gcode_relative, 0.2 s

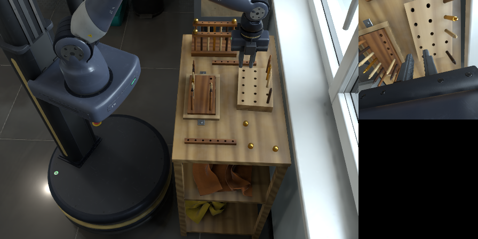R 516 262 146, 0 -1 -100, 91 41 0, 22. Base. Camera 749 -577 992, -31 51 -80, 88 47 -4

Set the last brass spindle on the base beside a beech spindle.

G91 G1 X29.4 Y33.4 Z-7.4
